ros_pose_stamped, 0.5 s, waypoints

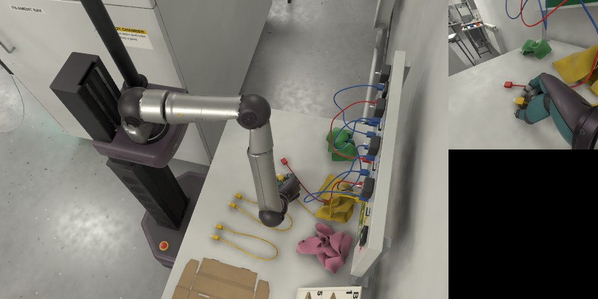R 477 58 13, -47 53 -71, 76 65 -1, 19, tips 16 23 124, 16 70 126, 6 44 75, -10 40 66, -22 39 59. Base. Camera 635 -531 1276, -27 45 -85, 94 30 -14
pose: {position: {x: 0.4767, y: 0.0580, z: 0.0135}, orientation: {x: -0.385, y: -0.839, z: -0.157, w: 0.350}}
gripper: {position: 0.0188}
thumb: {thumb_x: 0.0155, thumb_y: 0.0232, thumb_z: 0.1244}
index: {index_x: 0.0155, index_y: 0.0702, index_z: 0.1257}
middle: {middle_x: 0.0064, middle_y: 0.0438, middle_z: 0.0746}
ring: {ring_x: -0.0099, ring_y: 0.0401, ring_z: 0.0659}
little: {little_x: -0.0218, little_y: 0.0393, little_z: 0.0592}
base: {forward: 0.0000, left: 0.0000, turn_left: 0.000}

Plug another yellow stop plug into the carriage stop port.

pose: {position: {x: 0.4769, y: 0.0580, z: 0.0132}, orientation: {x: -0.385, y: -0.839, z: -0.157, w: 0.350}}
gripper: {position: 0.0045}
thumb: {thumb_x: 0.0148, thumb_y: 0.0322, thumb_z: 0.1244}
index: {index_x: 0.0157, index_y: 0.0580, index_z: 0.1259}
middle: {middle_x: 0.0063, middle_y: 0.0437, middle_z: 0.0739}
ring: {ring_x: -0.0099, ring_y: 0.0402, ring_z: 0.0658}
little: {little_x: -0.0216, little_y: 0.0393, little_z: 0.0592}
